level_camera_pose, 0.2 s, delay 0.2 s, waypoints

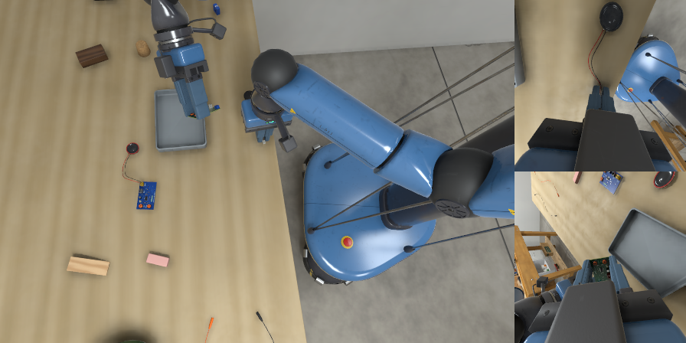R -86 558 315, 24 71 -67, -62 64 46, 34. L 55 638 304, 0 100 0, 98 0 22, 5. Camera 650, 6 95 32, 100 -7 0
R478639329524571433438564546034 L514659326500600500598500522005

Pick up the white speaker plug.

R485644324524571433438564545025 L513655327487599510596510527000
